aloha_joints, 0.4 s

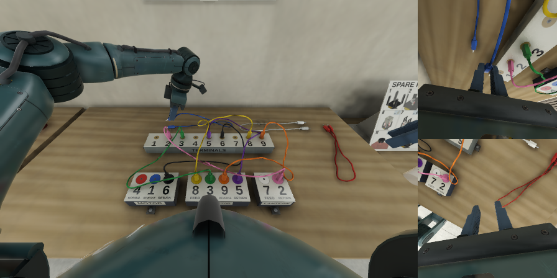R joints 145 101 -111 118 106 -104 -17, 326 -414 216, 27 24 -93, 66 -75 0, 30. L joints 105 11 -114 64 98 -96 -32, 560 144 103, -2 39 -92, -99 -16 -5, 14. Torso joints 352. Base. Head 0 46. Camera 110 0 432, 70 0 -72, 0 -100 0
[1.829, 0.189, -1.990, 1.110, 1.718, -1.675, -0.561, 0.12, 2.530, 1.759, -1.933, 2.065, 1.844, -1.814, -0.291, 0.27, 0.352, 0.000, 0.000, 0.000, 0.000, 0.798]

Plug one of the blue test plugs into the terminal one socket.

[1.909, 0.423, -1.874, 1.315, 1.813, -1.541, -0.537, 0.00, 2.529, 1.760, -1.934, 2.067, 1.842, -1.812, -0.292, 0.27, 0.353, 0.000, 0.000, 0.000, 0.002, 0.797]
